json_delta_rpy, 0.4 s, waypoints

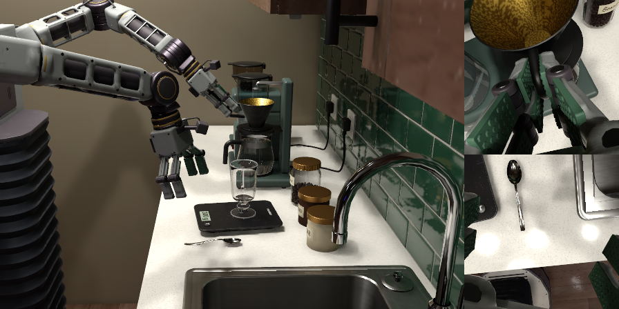R 624 -315 173, 28 -1 -96, -38 -92 -10, 112. L 736 174 239, 71 -9 -70, -14 -99 -1, 9. Camera 673 -1446 620, 4 95 -31, 100 -4 1

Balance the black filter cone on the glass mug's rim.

{"right": {"position": {"x": 0.2, "y": 0.0, "z": -0.1}}, "left": {"position": {"x": -12.3, "y": 0.8, "z": 12.7}, "rotation": {"roll": -0.2, "pitch": 0.6, "yaw": 0.2}, "grip": 0.00}}
